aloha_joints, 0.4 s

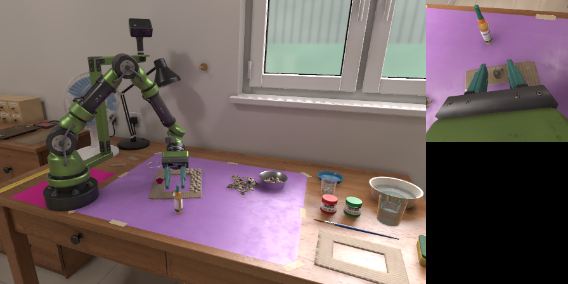R joints -43 39 8 112 -76 82 -50, 324 143 44, 31 -70 -64, -91 -41 0, 43. Camera 755 -638 502, -33 89 -32, 94 35 0
[-0.747, 0.675, 0.131, 1.959, -1.332, 1.431, -0.870, 0.46]

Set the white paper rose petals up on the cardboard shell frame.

[-0.816, 0.559, 0.144, 1.895, -1.299, 1.619, -1.051, 0.46]
